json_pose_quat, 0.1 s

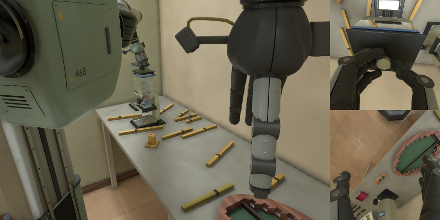R 452 -174 1302, 0 0 -100, 0 100 0, 126, tips 0 -75 145, 23 74 147, 0 74 147, -23 74 147. L -113 882 1171, 20 13 -97, -68 73 -5, 23, tips 0 19 144, 23 -11 144, 0 -22 147, -23 -12 145. Base. Camera 419 -433 1441, -27 89 -38, 96 27 -4
{"right": {"position": [0.452, -0.174, 1.302], "rotation": [0.001, 0.000, -1.000, 0.000], "gripper": 0.126, "thumb": [0.000, -0.075, 0.145], "index": [0.023, 0.074, 0.147], "middle": [0.000, 0.074, 0.147], "ring": [-0.023, 0.074, 0.147]}, "left": {"position": [-0.113, 0.882, 1.171], "rotation": [0.119, -0.365, 0.923, 0.022], "gripper": 0.023, "thumb": [0.000, 0.019, 0.144], "index": [0.023, -0.011, 0.144], "middle": [0.000, -0.022, 0.147], "ring": [-0.023, -0.012, 0.145]}, "base": [0.000, 0.000, 0.000]}

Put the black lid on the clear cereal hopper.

{"right": {"position": [0.453, -0.173, 1.302]}, "left": {"position": [-0.112, 0.883, 1.172], "rotation": [0.119, -0.366, 0.923, 0.022], "gripper": 0.009, "thumb": [0.000, 0.010, 0.141], "index": [0.023, -0.012, 0.145], "middle": [0.000, -0.007, 0.142]}}
